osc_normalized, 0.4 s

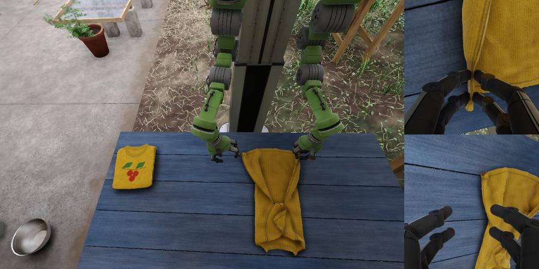R 486 -185 949, -6 37 -93, -16 91 37, 53, tips 18 -34 147, 18 34 147, -18 34 147, -18 -34 146. L 429 164 860, -3 -8 -100, -23 -97 9, 0, tips 19 9 148, 18 -7 149, -18 -8 148, -18 7 148. Base. Camera 905 -229 1750, -55 -8 -83, -5 100 -6

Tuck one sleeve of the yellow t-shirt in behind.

[-0.001, -0.002, 0.000, 0.000, 0.000, 0.000, 0.16, 0.000, 0.000, 0.000, 0.000, 0.000, 0.000, 0.000, 0.000, 0.000, 0.000, 0.000, 0.000, -0.043, -0.109, 0.023, 0.198, -0.045, 0.085, 1.00, 0.000, 0.000, 0.000, 0.000, 0.000, 0.000, 0.000, 0.000, 0.000, 0.000, 0.000, 0.000, 0.000, 0.000, 0.000]
